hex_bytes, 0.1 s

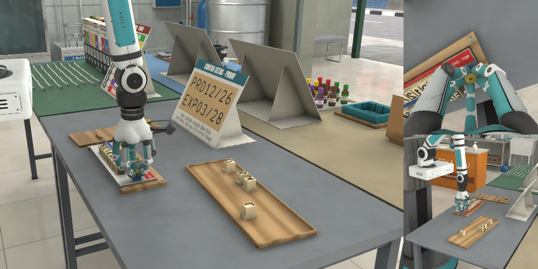R -177 488 1076, 0 100 0, -82 0 -57, 20, tips 0 -18 145, 17 -7 146, 10 15 146, -11 15 145, -17 -6 146. Base. Camera 530, 0 34 94, 100 0 0

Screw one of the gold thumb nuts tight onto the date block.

800800800800800800F768007B38338747C186784185A85A7CC85A85A78D7DA85A800800800
